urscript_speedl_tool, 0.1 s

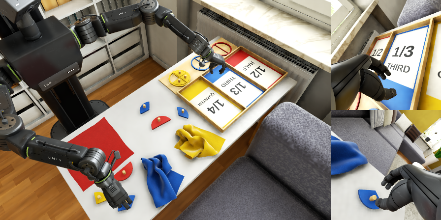R -189 861 232, 0 100 0, 65 0 -76, 29, tips 13 19 105, 20 60 105, 5 60 105, -8 34 56, -18 33 50. L 213 856 838, 3 100 4, -100 3 -8, 29, tips 12 -19 105, 20 -59 105, 5 -60 105, -8 -34 55, -18 -33 50. Base. Camera 926, -4 81 58, 100 5 0

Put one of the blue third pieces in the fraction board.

speedl(in_tool([-0.006, -0.001, 0.083, 0.00, 0.00, 0.00]), a=5) # right
rq_move(165) # right
set_thumb([0.000, 0.000, 0.000]) # right
set_index([0.000, 0.000, 0.000]) # right
set_middle([0.000, 0.000, 0.000]) # right
set_ring([0.000, 0.000, 0.000]) # right
set_little([0.000, 0.000, 0.000]) # right
speedl(in_tool([0.000, 0.000, 0.000, 0.00, 0.00, 0.00]), a=5) # left
rq_move(166) # left
set_thumb([0.000, 0.000, 0.000]) # left
set_index([0.000, 0.000, 0.000]) # left
set_middle([0.000, 0.000, 0.000]) # left
set_ring([0.000, 0.000, 0.000]) # left
set_little([0.000, 0.000, 0.000]) # left
set_base([0.000, 0.000, 0.00])
